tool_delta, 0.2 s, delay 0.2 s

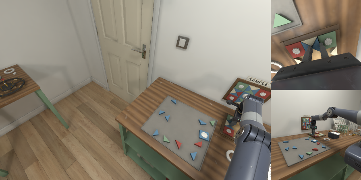R 664 734 436, 7 100 2, 62 -5 78, 27. Base. Camera 771, 0 70 72, 100 0 0

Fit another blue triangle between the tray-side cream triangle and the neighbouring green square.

R503501504500500500515 B500500500
